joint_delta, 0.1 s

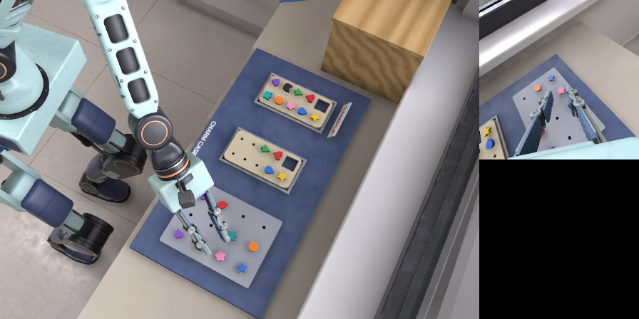R joints -33 32 -48 128 130 8 80, 540 -140 77, 51 -31 -80, -52 -85 0, 32. Torso joints 299. Camera 672 -401 1098, -13 39 -91, 94 35 2

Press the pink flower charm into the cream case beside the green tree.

R501511499495508500506500
